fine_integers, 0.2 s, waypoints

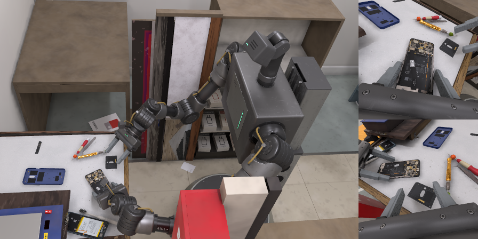R 612 3 45, 65 48 -60, 61 -79 2, 65. L 651 150 16, 38 -71 -60, -88 -48 0, 75. Camera 560 943 1300, -15 -66 -73, -99 12 9
61233,292,4507,-24470,-8467,-12440,6499,65116,14952,1554,21125,-12590,10600,7503

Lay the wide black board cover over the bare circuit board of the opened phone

61525,196,4440,-22140,-11969,-10894,6499,65133,14918,1614,21064,-12664,10584,7003
